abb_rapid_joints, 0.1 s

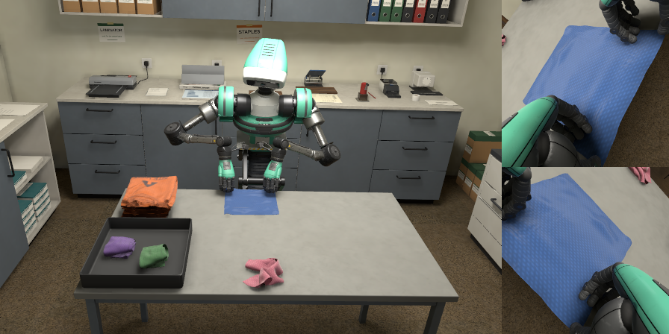R joints 44 59 -46 128 50 -83 45, 426 -177 21, -22 -4 -97, 96 19 -22, 31, tips 15 24 124, 21 71 126, 4 70 125, -13 71 122, -28 72 110. L joints 47 27 -51 118 37 -95 34, 424 22 21, -20 10 -97, -86 46 22, 31, tips 15 -24 124, 21 -71 126, 4 -70 125, -13 -71 122, -28 -72 109. Torso joints 216. Base. Camera 2239 -150 1012, -90 4 -44, 3 100 3
T_ROB_R: MoveAbsJ [44.4,58.8,-46.0,127.9,49.7,-83.1,44.5], vmax, fine, tool0;
T_ROB_R: g_MoveTo 31.3;
T_ROB_R: Set_thumb [15.4,24.1,124.0];
T_ROB_R: Set_index [21.2,70.9,125.6];
T_ROB_R: Set_middle [3.9,69.9,125.3];
T_ROB_R: Set_ring [-12.7,70.7,121.6];
T_ROB_R: Set_little [-27.5,71.7,109.6];
T_ROB_L: MoveAbsJ [47.4,27.1,-51.5,118.3,37.1,-95.4,34.4], vmax, fine, tool0;
T_ROB_L: g_MoveTo 31.5;
T_ROB_L: Set_thumb [15.2,-24.1,124.3];
T_ROB_L: Set_index [21.2,-70.9,126.0];
T_ROB_L: Set_middle [3.9,-70.3,125.3];
T_ROB_L: Set_ring [-12.7,-70.7,122.0];
T_ROB_L: Set_little [-28.0,-71.9,109.4];
Set_torso [216.4];
Set_base [0.0,0.0,0.0];

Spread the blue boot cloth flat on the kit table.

T_ROB_R: MoveAbsJ [43.8,59.5,-45.9,128.7,49.7,-82.9,45.0], vmax, fine, tool0;
T_ROB_R: g_MoveTo 32.0;
T_ROB_R: Set_thumb [15.2,23.6,124.5];
T_ROB_R: Set_index [21.4,72.0,125.9];
T_ROB_R: Set_middle [3.9,70.1,125.3];
T_ROB_R: Set_ring [-12.7,70.7,121.5];
T_ROB_R: Set_little [-27.4,71.1,109.6];
T_ROB_L: MoveAbsJ [47.0,27.2,-51.8,118.8,36.9,-95.6,34.7], vmax, fine, tool0;
T_ROB_L: g_MoveTo 32.2;
T_ROB_L: Set_thumb [15.3,-24.0,124.3];
T_ROB_L: Set_index [21.7,-72.6,126.5];
T_ROB_L: Set_middle [3.8,-69.9,125.1];
T_ROB_L: Set_little [-27.9,-71.3,109.4];
Set_base [0.1,0.0,0.0];
